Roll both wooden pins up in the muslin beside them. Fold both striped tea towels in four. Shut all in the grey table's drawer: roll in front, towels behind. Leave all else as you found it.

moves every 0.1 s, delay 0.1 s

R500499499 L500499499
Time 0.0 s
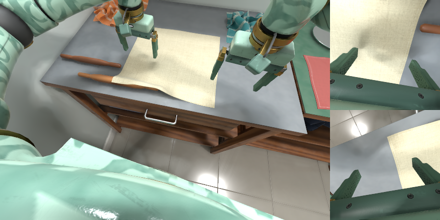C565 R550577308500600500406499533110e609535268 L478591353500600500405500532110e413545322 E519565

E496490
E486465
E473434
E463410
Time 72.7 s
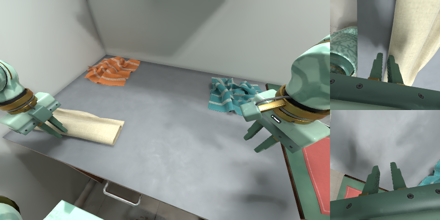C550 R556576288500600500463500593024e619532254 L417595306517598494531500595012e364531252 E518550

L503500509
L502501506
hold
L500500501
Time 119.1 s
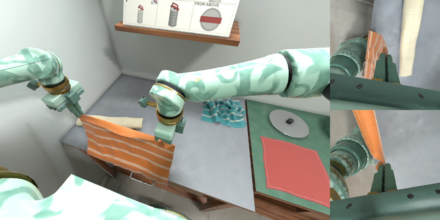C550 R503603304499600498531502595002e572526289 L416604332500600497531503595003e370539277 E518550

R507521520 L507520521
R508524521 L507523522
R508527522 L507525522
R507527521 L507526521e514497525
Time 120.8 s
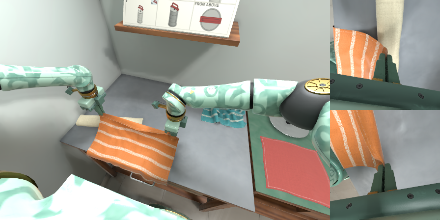C550 R510626323500600499531501595002e568543290 L422628352500600499531501595003e384540300 E518550

hold
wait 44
R501499502 L500499502
R502499505 L501499505
R503500509 L503500509
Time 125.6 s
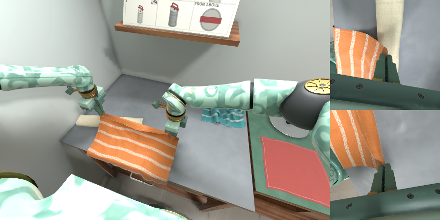C550 R510626324500600499531501595002e568543290 L422628352500600499531501595003e384540300 E518550

R505500511 L504500512
R505500513 L505499513
R505500513 L504499513
R504500510 L503499511
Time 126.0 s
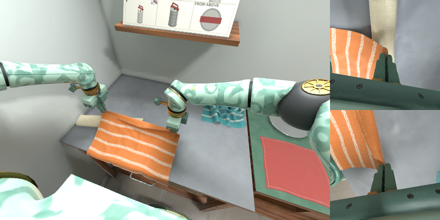C550 R511626328500600499531501595002e567543290 L424628357500600499531501595003e387540304 E518550

R503499507 L502499508
hold
hold
R500500500
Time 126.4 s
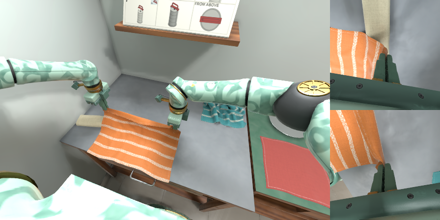C550 R512626331500600499531501595002e565544290 L425628360500600499531501595003e389540306 E518550

hold
hold
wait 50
R501501501 L501502502
R502504503 L501504504
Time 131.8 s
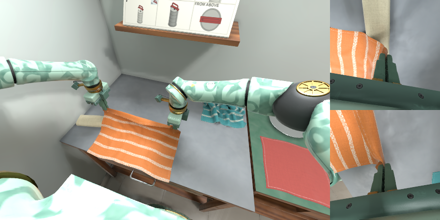C550 R512626331500600499531501595002e565544290 L425628360500600499531501595003e389540306 E518550

R503506505 L501505505
R502506504 L501505504
R500504499 L500505499
R498503492 L497503493
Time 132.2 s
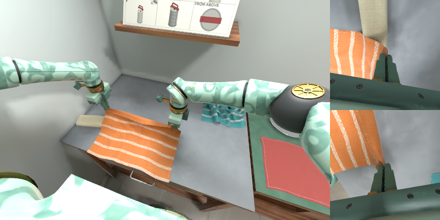C550 R513629333500600499531501595002e564546290 L425630362500600499531501595003e391541308 E518550

R496502485 L495502486
R495501481 L494501481
R494501479 L493502479
R494502479 L492502479
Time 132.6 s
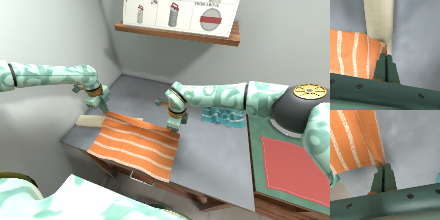C550 R511630328500600499531501595002e566546290 L424631357500600499531500595003e388541305 E518550

R494504480 L493503479
R494505480 L493504480
R494506480 L493506480
R494506480 L493507480
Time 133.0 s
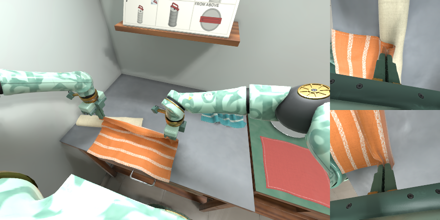C550 R509631320500600500531500595002e567545290 L421632349500600499531500595003e383541299 E518550

R495507480 L493507480
R495508480 L493508480
R495509481 L494509481
R495509482 L494509483
